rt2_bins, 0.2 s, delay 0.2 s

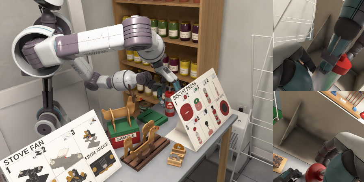R 657 -120 150, -1 -1 -100, 54 -84 0, 67, tips 21 14 153, 34 101 154, 9 102 154. L 652 -109 67, -1 -84 -54, -100 1 0, 26, tips 21 -28 153, 22 -93 154, 9 -56 79. Base. Camera 333 -1319 840, 9 88 -47, 99 -15 -8

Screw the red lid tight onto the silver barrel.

0 128 128 128 129 129 211 111 128 128 128 128 128 128 128 128 128 128 128 128 128 128 128 232 128 128 128 128 128 128 128 128 128 128 128 128
